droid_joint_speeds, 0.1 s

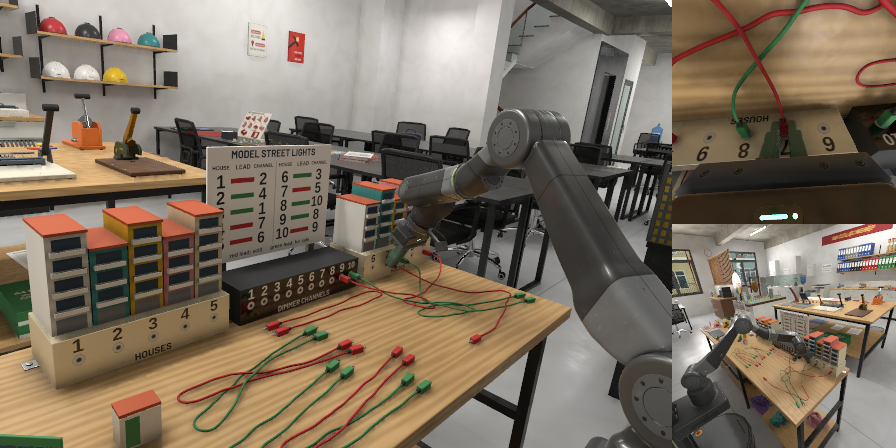R joints 23 58 51 16 46 -32, 746 -319 51, 48 0 -87, 0 100 0, 12. Torso joints 323. Base. Camera 50 663 466, 66 -70 -26, -71 -70 8

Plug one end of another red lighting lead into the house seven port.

[0.02, -0.07, 0.13, 0.05, -0.07, -0.11, 0.80, 0.000, 0.005, -0.001, 0.01]
